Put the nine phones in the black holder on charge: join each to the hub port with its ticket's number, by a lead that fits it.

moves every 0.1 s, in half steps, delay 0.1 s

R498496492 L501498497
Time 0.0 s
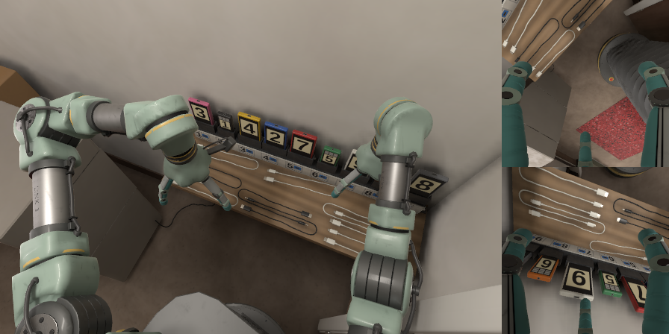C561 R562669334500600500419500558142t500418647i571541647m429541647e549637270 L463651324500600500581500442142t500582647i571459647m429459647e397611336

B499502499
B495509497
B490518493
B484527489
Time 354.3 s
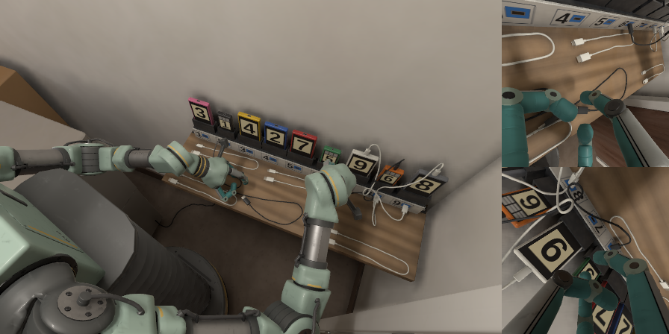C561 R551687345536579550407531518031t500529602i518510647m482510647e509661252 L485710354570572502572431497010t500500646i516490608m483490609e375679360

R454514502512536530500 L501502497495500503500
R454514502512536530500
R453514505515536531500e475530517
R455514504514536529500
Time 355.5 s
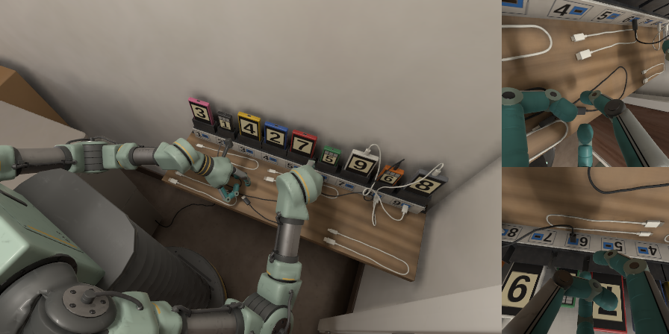C561 R531696349525584549433478571031t500529602i518510647m482510647e497673258 L486711353568573499573432499010t500500646i516490608m483490609e376679360

R466530530515536531500
R466530532514536529500e456530537
R466530532512536530500
R466532532512536530500
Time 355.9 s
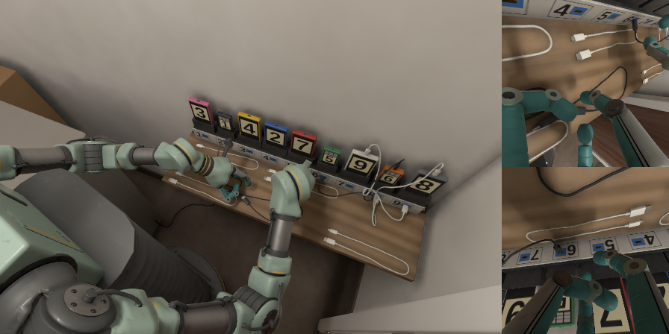C561 R526702354520584551454462580031t500529602i518510647m482510647e490678263 L486711353568573499573432499010t500500646i516490608m483490609e376679360

R466532532512536530500
R468532531514538529500
R469530533514538529500
R469530533514538529500
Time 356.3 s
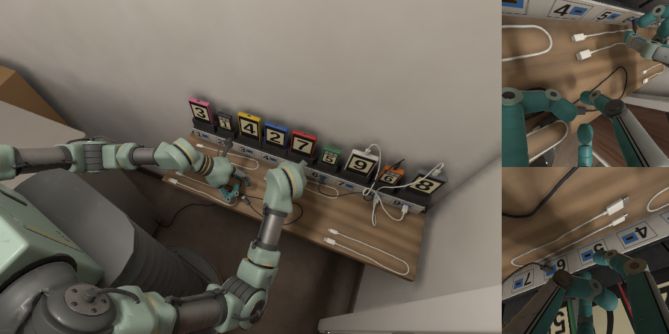C561 R521708359517583553479451584031t500529602i518510647m482510647e483682267 L486711353568573499573432499010t500500646i516490608m483490609e376679360

R468530531512536530500
R467530529512534530500
R471528527512532525500
R476522523510526520500
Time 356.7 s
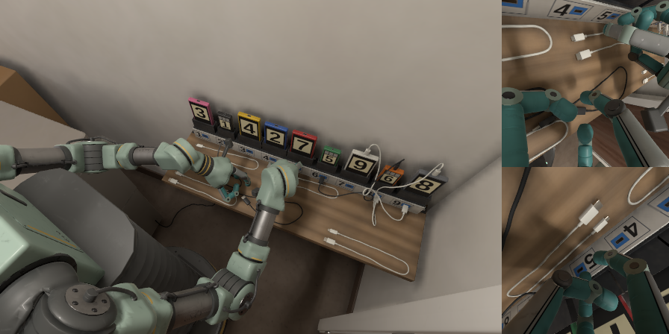C561 R516713364514582555505444582031t500529602i518510647m482510647e477685271 L486711353568573499573432499010t500500646i516490608m483490609e376679360

R483514515507518514500
R488506508504510509500
hold
hold
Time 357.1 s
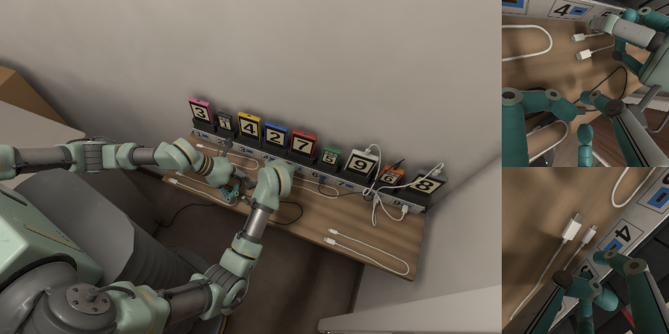C561 R514716367513581557518441579031t500529602i518510647m482510647e474686273 L486711353568573499573432499010t500500646i516490608m483490609e376679360

hold
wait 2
R498496501 L496498500
R496496502
hold
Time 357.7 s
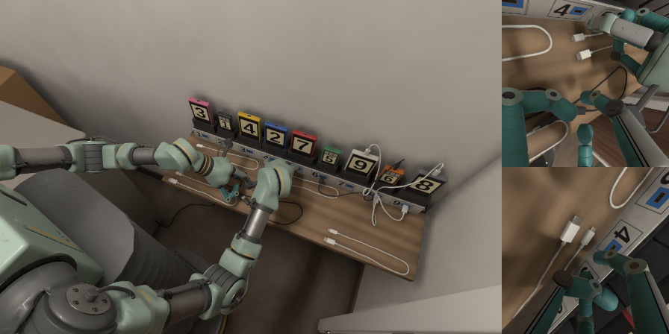C561 R513716367513581557518441579031t500529602i518510647m482510647e474686273 L486711353568573499573432499010t500500646i516490608m483490609e376679360

hold
hold
R500502500500498500500
R503508501500494500500
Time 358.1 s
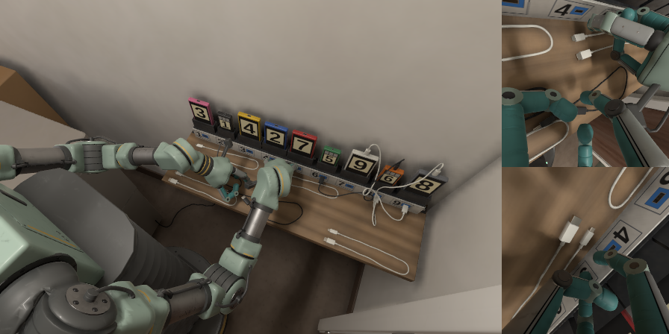C561 R513716367513581557518441579031t500529602i518510647m482510647e474686273 L485711353568573499573432499010t500500646i516490608m483490609e376679360

R504516500500488500500
R505520502502486499500
R504522500
R500520500502492499500
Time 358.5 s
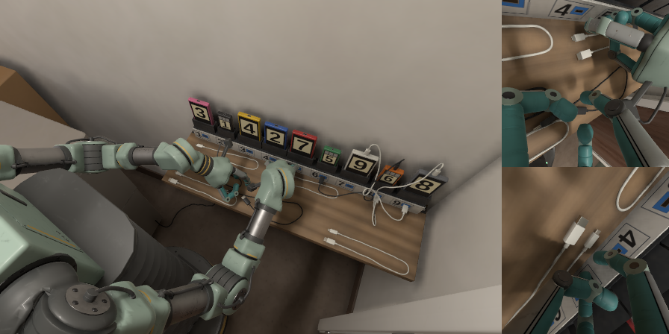C561 R514719368509581558513441580031t500529602i518510647m482510647e475685272 L486711353568573499573432499010t500500646i516490608m483490609e376679360

R499516498500494500500
R497514495499492498500
R497508490499484498500
R498504483500476500500i500500499
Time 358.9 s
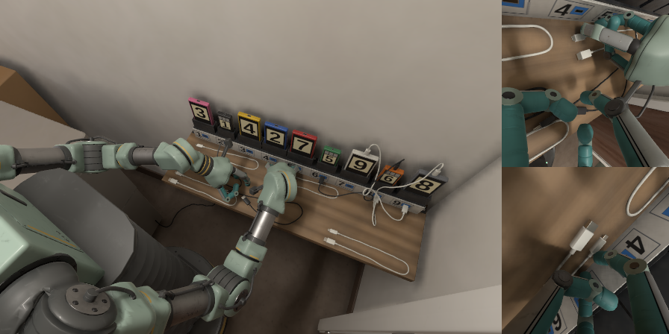C561 R514722367507581559509441580031t500529602i518511647m482510647e476685272 L485711353568573499573432499010t500500646i516490608m483490609e376679360

R498502477500466500500
R497502470500460500500i501496498
R498500468500454500500i502494499e535482485
R498500468500452500500i502491499
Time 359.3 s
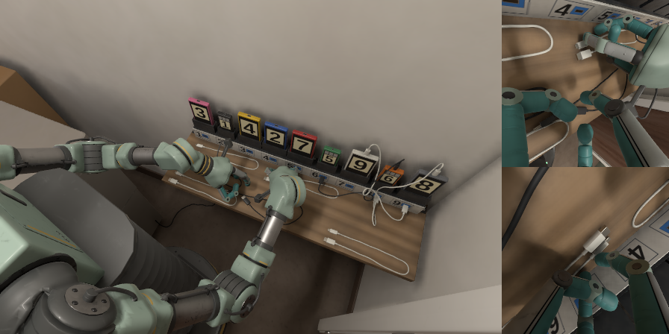C561 R514722364495580559492441580031t500529602i518513646m482510647e482683268 L485711353568573499573432499010t500500646i516490608m483490609e376679360

R496498469500452500500i503489500
R496500469499452498500i502489501
R495500467497452499500i501490501
R497502466497452499500
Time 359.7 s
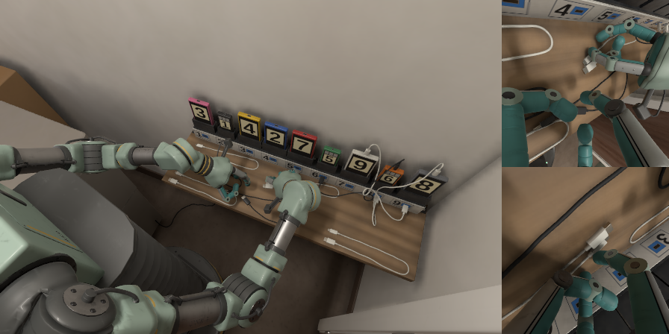C561 R513722359480580556472440575030t500529602i518509647m482510647e487679267 L485711353568573499573432499010t500500646i516490608m483490609e376679360

R496504464497450499500i501493500
R497504466499450498500i503495500
R495506467499452498500i504497499
R496504469499456498500i506498498
